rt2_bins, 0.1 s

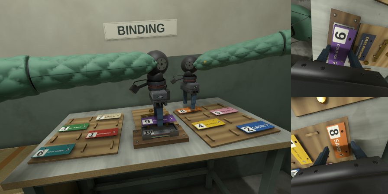R 768 -309 53, 0 0 -100, 99 -15 0, 69. L 636 -60 86, 0 0 -100, 97 -26 0, 55. Camera 201 147 331, 89 -33 -30, -37 -93 -7

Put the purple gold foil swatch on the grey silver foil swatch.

0 128 128 126 128 128 128 94 128 128 126 128 128 128 134
